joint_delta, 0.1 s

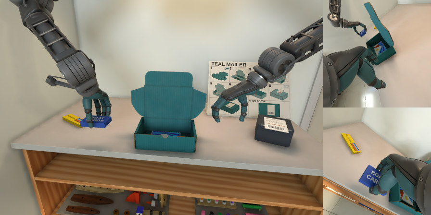R joints 16 59 -71 108 -112 84 46, 177 -295 105, 1 0 -100, -100 -3 -1, 55, tips 16 9 125, 21 79 126, 4 79 125, -13 79 121. L joints 6 71 -80 125 36 -21 -26, 122 172 127, 0 0 -100, -5 100 0, 71, tips 15 -4 125, 21 -89 126, 4 -90 126, -13 -90 121. Torso joints 602. Base. Camera 738 14 387, -92 -12 -36, -14 99 2

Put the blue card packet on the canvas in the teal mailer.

R518422490505481543568485t500518498i500489499m500495499r500497500 L500500500500500501500499t500500500r500501501 B500500500
